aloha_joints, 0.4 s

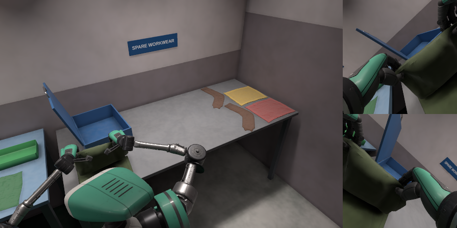R joints 124 53 -85 114 -132 61 -120, 658 -120 183, 49 7 -87, 85 18 49, 3, tips 17 42 123, 20 61 126, 3 58 126, -13 54 123, -27 54 109. L joints 103 42 -62 112 38 -74 54, 659 80 181, 50 -6 -86, -85 18 -50, 2, tips 17 -44 122, 21 -62 125, 5 -61 126, -13 -56 121, -27 -57 109. Torso joints 90. Base. Camera -368 0 1003, 75 -36 -55, -46 -89 -4
[1.805, 0.731, -1.087, 1.957, 0.660, -1.296, 0.935, 0.02, 0.017, -0.044, 0.122, 0.021, -0.062, 0.125, 0.005, -0.061, 0.126, -0.013, -0.056, 0.121, -0.027, -0.057, 0.109, 2.158, 0.930, -1.476, 1.987, -2.295, 1.072, -2.094, 0.03, 0.017, 0.042, 0.123, 0.020, 0.061, 0.126, 0.003, 0.058, 0.126, -0.013, 0.054, 0.123, -0.027, 0.054, 0.109, 0.090, 0.000, 0.000, 0.000]

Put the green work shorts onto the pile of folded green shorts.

[1.774, 0.761, -1.088, 2.038, 0.667, -1.341, 0.969, 0.00, 0.019, -0.068, 0.110, 0.020, -0.046, 0.119, 0.005, -0.051, 0.121, -0.013, -0.056, 0.121, -0.027, -0.058, 0.109, 2.142, 0.967, -1.484, 2.067, -2.298, 1.106, -2.069, 0.00, 0.019, 0.068, 0.109, 0.020, 0.041, 0.118, 0.004, 0.046, 0.121, -0.013, 0.052, 0.122, -0.027, 0.053, 0.109, 0.090, 0.000, 0.000, 0.000]
